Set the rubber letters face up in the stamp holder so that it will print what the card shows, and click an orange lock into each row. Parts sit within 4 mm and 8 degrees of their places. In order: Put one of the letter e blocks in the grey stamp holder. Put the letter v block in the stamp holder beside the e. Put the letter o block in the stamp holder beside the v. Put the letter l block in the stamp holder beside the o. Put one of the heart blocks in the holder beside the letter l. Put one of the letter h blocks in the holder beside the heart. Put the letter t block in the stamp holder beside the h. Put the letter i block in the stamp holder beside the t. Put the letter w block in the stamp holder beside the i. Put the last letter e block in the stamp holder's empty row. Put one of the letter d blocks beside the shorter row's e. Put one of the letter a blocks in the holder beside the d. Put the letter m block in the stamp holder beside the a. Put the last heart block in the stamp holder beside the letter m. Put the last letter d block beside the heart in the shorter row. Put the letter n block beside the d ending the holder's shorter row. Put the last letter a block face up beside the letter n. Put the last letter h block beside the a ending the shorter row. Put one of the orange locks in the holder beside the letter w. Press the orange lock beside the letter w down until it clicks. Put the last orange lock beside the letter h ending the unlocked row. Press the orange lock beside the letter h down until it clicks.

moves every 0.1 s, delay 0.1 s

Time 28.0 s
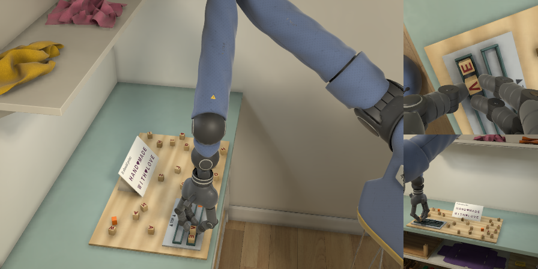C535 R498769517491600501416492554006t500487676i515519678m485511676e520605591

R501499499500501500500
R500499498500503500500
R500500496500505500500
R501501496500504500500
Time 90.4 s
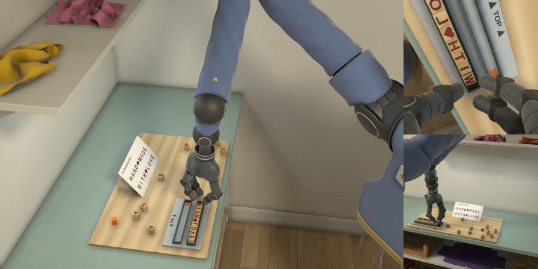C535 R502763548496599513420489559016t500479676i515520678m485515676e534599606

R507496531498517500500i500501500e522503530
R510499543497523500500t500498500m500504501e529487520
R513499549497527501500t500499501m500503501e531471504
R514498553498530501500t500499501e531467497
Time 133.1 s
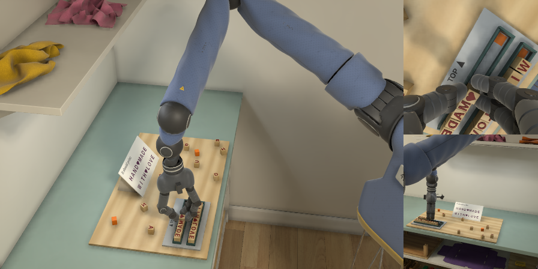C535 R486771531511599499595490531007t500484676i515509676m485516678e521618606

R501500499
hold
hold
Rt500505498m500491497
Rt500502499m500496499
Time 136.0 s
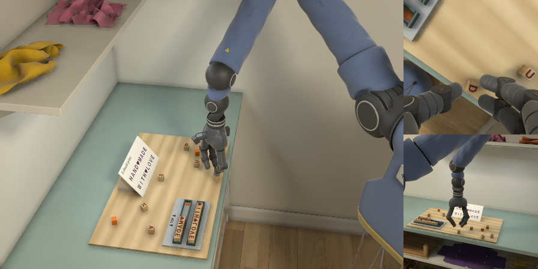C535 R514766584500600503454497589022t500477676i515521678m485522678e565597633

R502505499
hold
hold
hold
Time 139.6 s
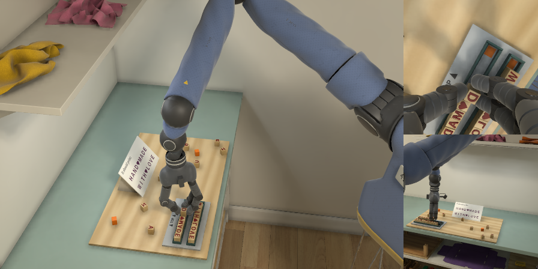C535 R488768536509600499596492527006t500484676i515509676m485517678e526614610

R501499499
R500500499
R500501498500499500500
R501502497
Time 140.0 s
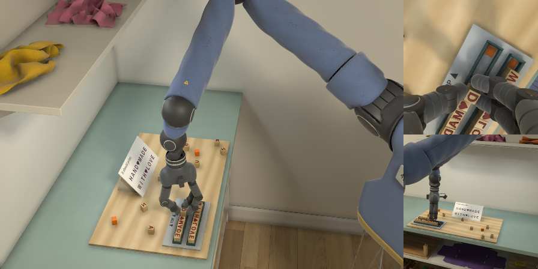C535 R487769536509600499596492528006t500484676i515509676m485517678e526615610

R501503496
R501502496
R501501497
R501500498
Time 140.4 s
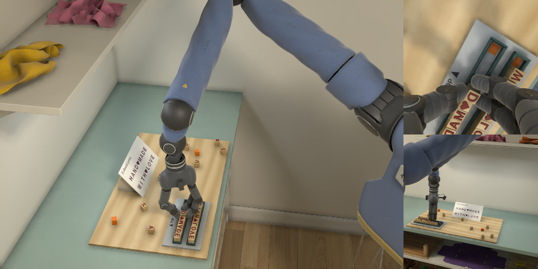C535 R487771535509600499596492528006t500484676i515509676m485517678e524615608

hold
Rm500490496
hold
hold
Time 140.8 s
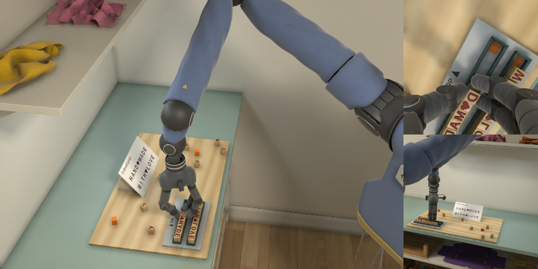C535 R487771535509600499596492528006t500484676i515509676m485517678e524615608

Rt500503499m500494498
Rt500501500m500499500
Rt500499500i500501500m500502500
Rt500497500i500503500m500503500
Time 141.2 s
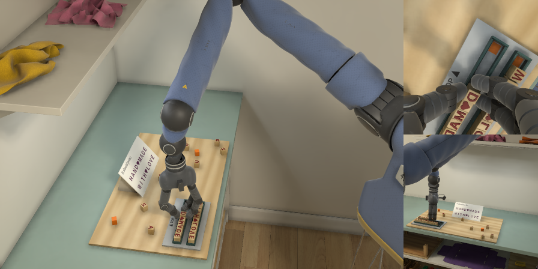C535 R487771535509600499596492528008t500483676i515510676m485518679e524615608

hold
hold
R501495500
R501489500
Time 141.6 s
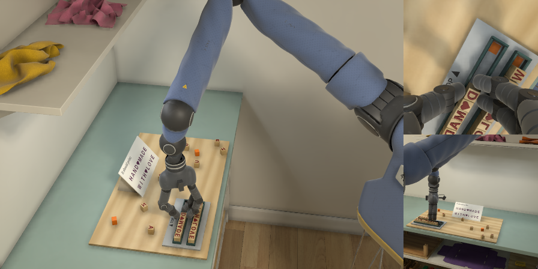C535 R487770535509600499596492528013t500481676i515512676m485520678e524615608

R501484500t500497500i500506501m500502500
R499482500500501501500i500508502
R491485504500507501500t500497500i500507502
R477492510500517501500
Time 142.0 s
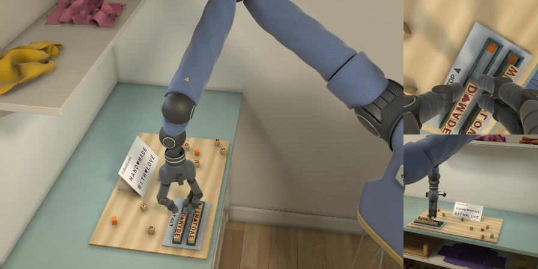C535 R485764535508600499597493524020t500478676i515519677m485522678e527613610

R462498517501528502500i500503501
R449500523501537502500
R447499523501538503500
R457501518502532503500
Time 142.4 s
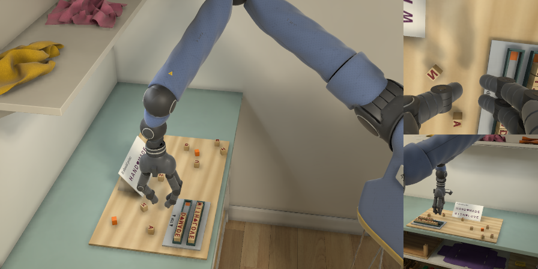C535 R465764544504600497597495475022t500477676i515521678m485522678e526618613

R472504512502522502500
R487506505501511501500
R497506501
R501503500
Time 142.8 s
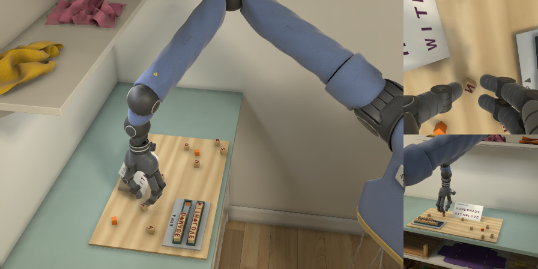C535 R457767548503600498589496455022t500477676i515522678m485522678e524621612

hold
R501498499500500501500
R501498499
hold
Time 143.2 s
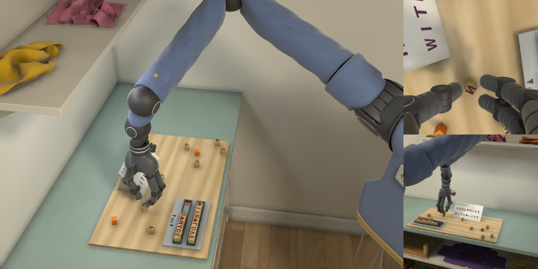C535 R457767548502600498589497455022t500477676i515522678m485522678e524621612

R501500499
R501504499500501500500
R501508499500502500500
R501510499
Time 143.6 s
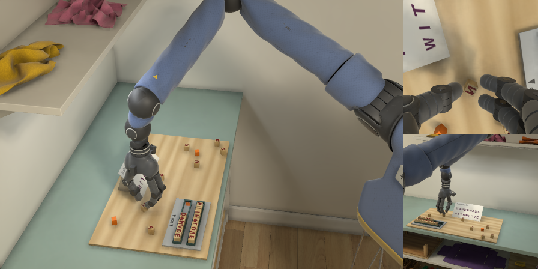C535 R457770548502600498589497454022t500477676i515522678m485522678e523622611

R501510499t500504501i500495500m500494500
R502507499
R502503500t500505500i500495500m500494500
R501500500t500506500i500495500m500495500
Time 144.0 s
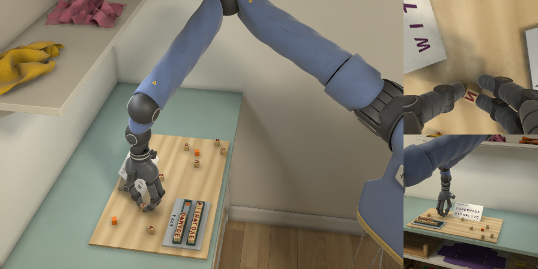C535 R457774547502600498589497454014t500481677i515517678m485517679e522624611

Rt500503499i500498499m500497499
Rt500505498i500497499m500495498
hold
R504495499500499500500t500506497i500497498m500493497e500503502
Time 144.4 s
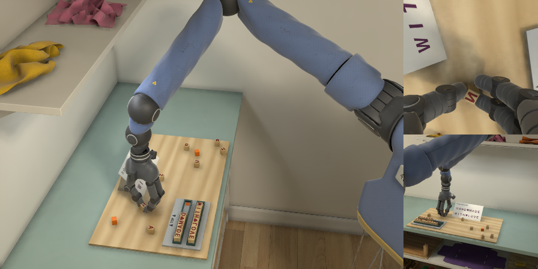C535 R457774548502600498589497454009t500483677i515514677m485516679e522624611

R509487498500495500500t500507497i500497498e504499505
R522478496500486499500t500508497i500496499m500491497
R542471494499473498500
R556473492499463498500t500507498m500490497
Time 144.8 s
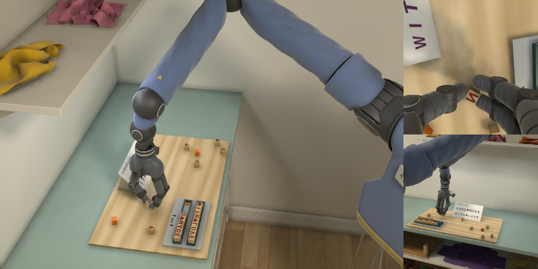C535 R466766546504600497597496474006t500485676i515510676m485517679e527619615

R561485492499459497500t500506498
R553499492499465497500
R534508493500477497500
R516512494500488498500
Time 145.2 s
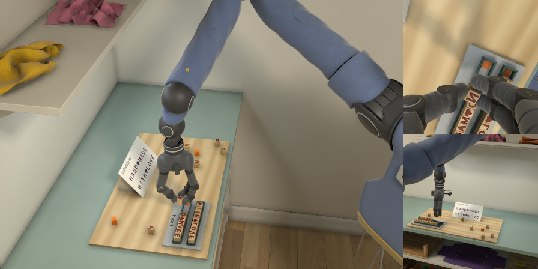C535 R487764543507600499597493523006t500485676i515509676m485517679e532614617

R505513493
R502509494
R502503497
hold
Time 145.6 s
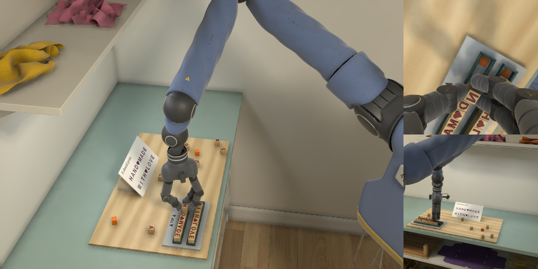C535 R488768541509600499596492527006t500485676i515509676m485517679e529615614

hold
R501499499
R500500499500499499500m500489496
R500501498500497498500
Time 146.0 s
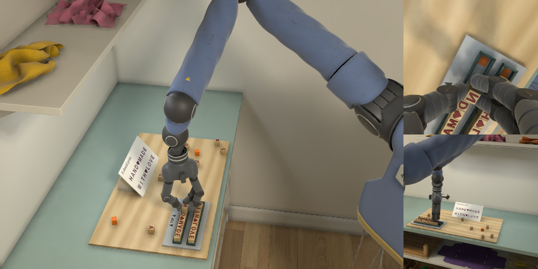C535 R488769541509600499596491527006t500485676i515509676m485517679e528615614

R500502497500496499500
R500502496
R501502496
R501502497500500500500
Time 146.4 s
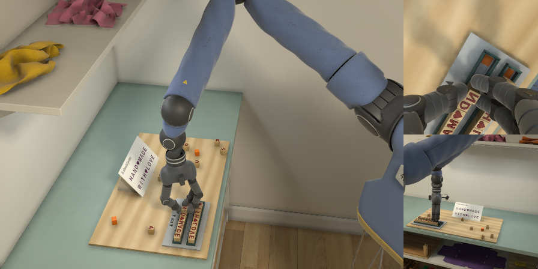C535 R488770539510599499595490531006t500485676i515509676m485517679e527615611

R501501498
hold
hold
hold
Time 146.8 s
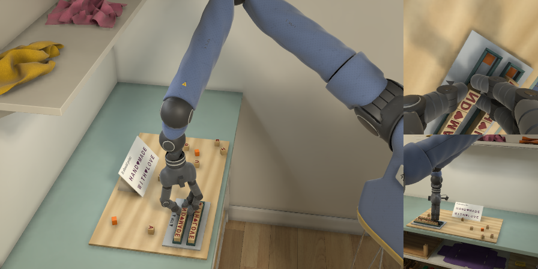C535 R488771539511599499595490531006t500485676i515509676m485517679e526616611

Rt500503499m500494498
Rt500501500m500499500
R501498499t500499500i500502500m500501500
Rt500498500i500503500m500503500
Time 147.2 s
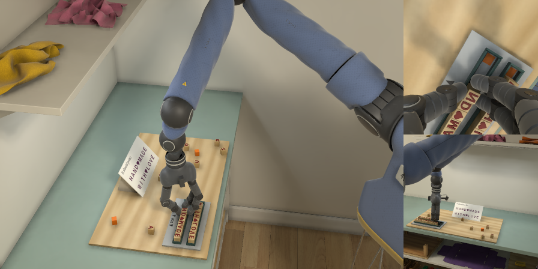C535 R488771539510599499595490531008t500483677i515509676m485518679e526616611

Rt500497499i500504500m500503499
hold
hold
hold
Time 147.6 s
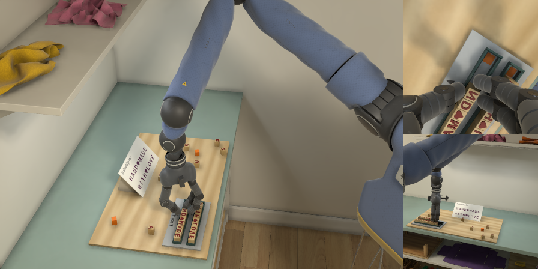C535 R488771539511599499595490531014t500481676i515513676m485520678e526615611

R501495500
R501488500
R502483499500501500500t500497501i500506501m500502500
R502482499500502500500i500507502
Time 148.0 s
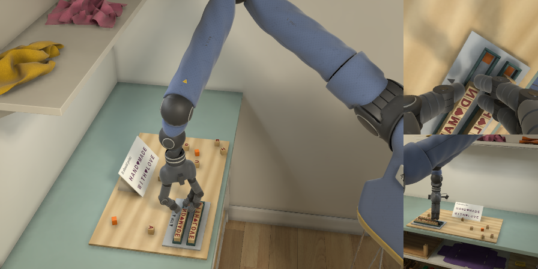C535 R488767539510599499595490530015t500480676i515514676m485521678e528614612

R499486498500508500500t500497501i500506502m500501500
R496493496500519500500i500504501
R493498493500530500500
R491499491501540501500e498518511
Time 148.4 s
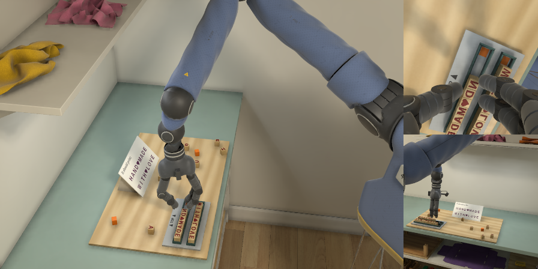C535 R486764537510599496599490504022t500477677i515521678m485522678e529615614

R490498490501546501500
R490498490501548501500
R490498490501547501500e496520509
R490499489501546501500e495520508
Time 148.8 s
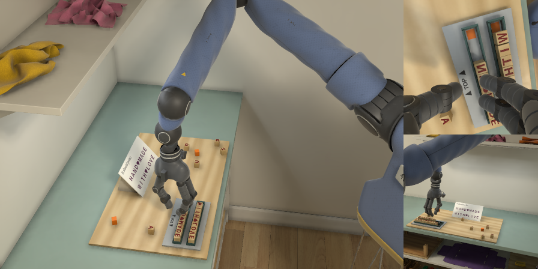C535 R481764533504600493578493438022t500477677i515521678m485522678e528622618

R490499490501546501500e494514502
R490498490501545500500
R491498489500545500500
R491499489501545500500
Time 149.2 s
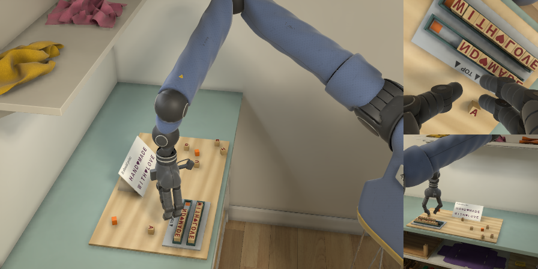C535 R476764529499600494521494403022t500477677i515521678m485522678e525625616

R490498489501545500500
R490498490501545500500
R490498490501546500500e489506489
R490499490500547500500
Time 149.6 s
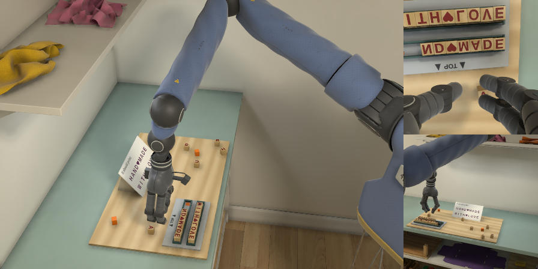C535 R471764524496600498455496411022t500477677i515521678m485522678e520625610

R489499489500547500500
R490498489500546499500
R492500490500539499500
R494502492500529500500
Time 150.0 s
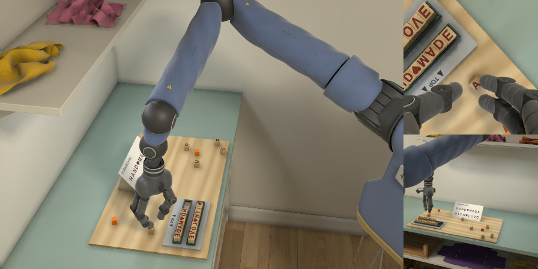C535 R466764520497600501409497458022t500477677i515521678m485522678e515626603

R497505496500517500500
R499507499500507500500e495510499
R501505500
hold
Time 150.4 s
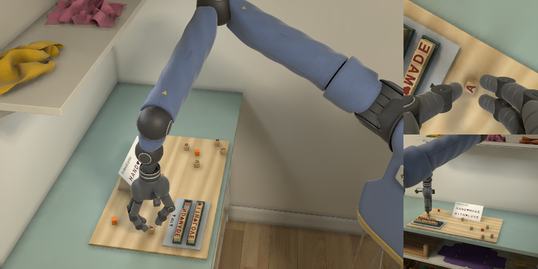C535 R465767519497600501404498473022t500477677i515521678m485522678e513629602

hold
hold
R501502499500499501500
R501507499
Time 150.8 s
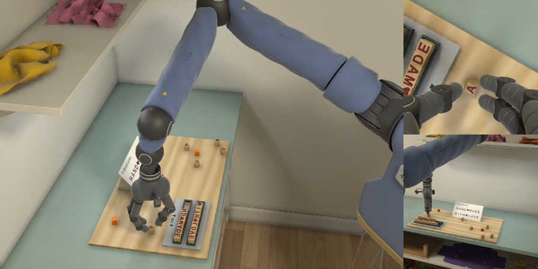C535 R465768519497600501404497472022t500477677i515521678m485522678e513629602

R502510499
R501511499t500504500i500496500m500495500
R501509500t500505500i500495500
R502505500t500505500m500495500
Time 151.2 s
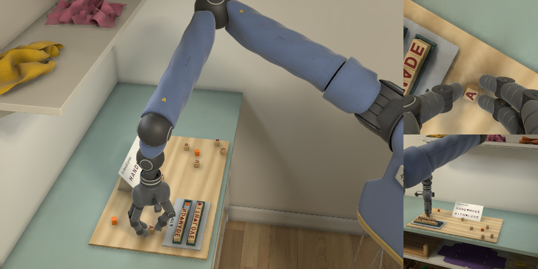C535 R465773519497600501404497472016t500480677i515519678m485519678e512631600

R502501499t500505500i500495500m500495500
Rt500501500i500499500m500499500
Rt500503498i500498499m500497498
Rt500504498i500498499m500496498
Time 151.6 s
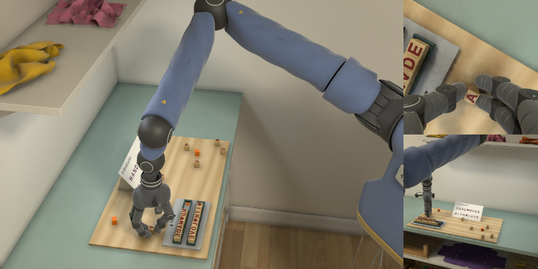C535 R465773519496600501404497472011t500483677i515515678m485517678e512631600

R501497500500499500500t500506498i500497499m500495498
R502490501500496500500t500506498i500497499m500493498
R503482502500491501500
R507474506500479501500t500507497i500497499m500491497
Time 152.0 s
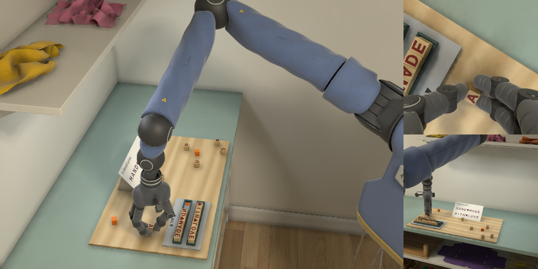C535 R465770519496600501406496465008t500485676i515512677m485517678e513629602

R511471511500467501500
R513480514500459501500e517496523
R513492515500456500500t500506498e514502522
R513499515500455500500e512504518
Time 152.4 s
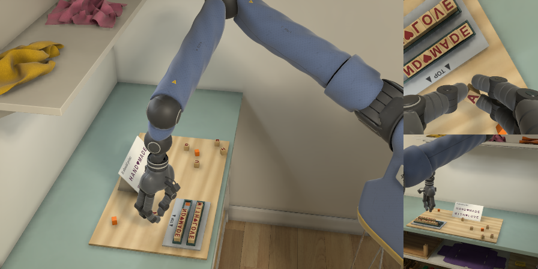C535 R470762525495600497440495420006t500485676i515510676m485517678e521626612

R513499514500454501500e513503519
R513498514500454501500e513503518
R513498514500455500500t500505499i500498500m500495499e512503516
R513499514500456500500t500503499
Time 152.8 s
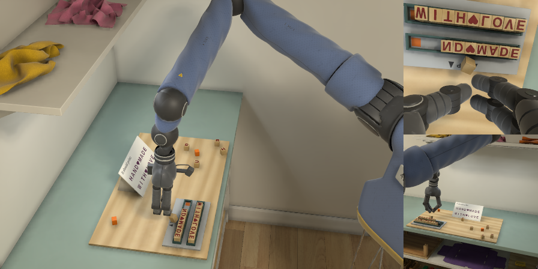C535 R475762531498600494505494400000t500491674i515510676m485509675e527627620

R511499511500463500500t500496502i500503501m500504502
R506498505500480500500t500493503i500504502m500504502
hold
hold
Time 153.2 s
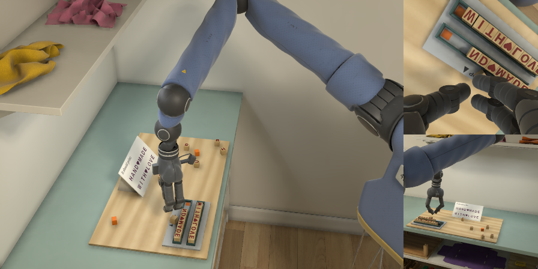C535 R478762534500600493538494408003t500486676i515512678m485512677e529626622

R501498500500500500500t500498501i500502501m500502501
R502498500500497500500t500490500i500510500m500510500
R502498499500492500500m500510500
R501499498500482500500
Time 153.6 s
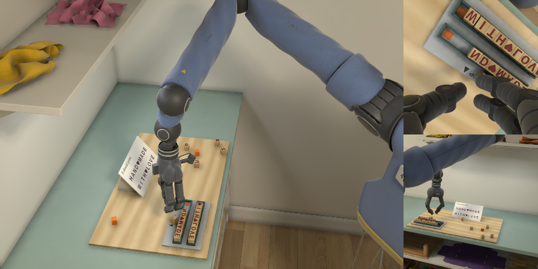C535 R478762534501600493543493410019t500478677i515519678m485519678e529626622

R501499497501470500500
R502499497501460500500
R502498496501454501500
R502498496500451501500e493488483
